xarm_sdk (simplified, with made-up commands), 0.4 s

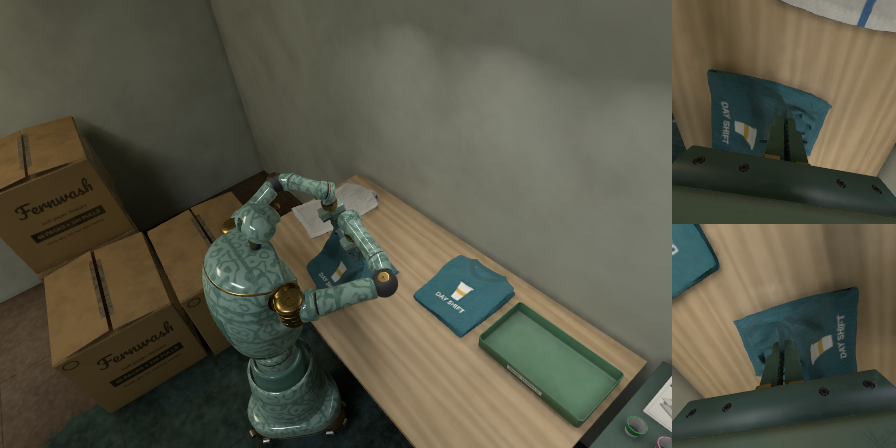R 454 -94 209, 8 -1 -100, -99 13 -8, 4. L 484 122 209, 8 -1 -100, 99 -13 8, 4. Base. Camera -110 -1078 1428, 33 67 -67, 82 -55 -14
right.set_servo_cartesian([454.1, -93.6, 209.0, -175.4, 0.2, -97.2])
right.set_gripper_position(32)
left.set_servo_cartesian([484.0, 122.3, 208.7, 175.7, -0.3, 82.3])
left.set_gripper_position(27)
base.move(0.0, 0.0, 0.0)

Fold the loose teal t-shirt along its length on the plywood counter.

right.set_servo_cartesian([453.8, -93.6, 209.1, -175.4, 0.2, -97.2])
right.set_gripper_position(15)
left.set_servo_cartesian([483.8, 122.3, 208.8, 175.7, -0.3, 82.3])
left.set_gripper_position(26)
base.move(18.3, -1.6, 0.0)
